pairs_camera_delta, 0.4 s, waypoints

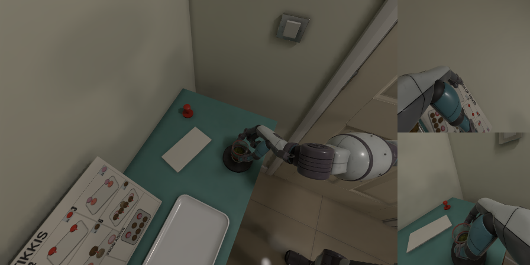R 157 56 746, -65 39 65, 0 -86 51, 35, tips 21 19 153, 22 93 155, 9 56 79. L -179 491 317, -18 -89 42, 98 -12 18, 119, tips 21 13 152, 30 -130 154, 6 -130 154. Base. Camera 767, -4 -51 -86

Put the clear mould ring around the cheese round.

R: position x=+0 y=+5 z=+8 grip=-16 thumb thumb_x=+1 thumb_y=+12 thumb_z=-1 index index_x=+2 index_y=-12 index_z=-2 middle middle_x=+0 middle_y=+0 middle_z=+0 | L: position x=+0 y=+0 z=+0 | base forward=+0 left=+0 turn_left=+0.0
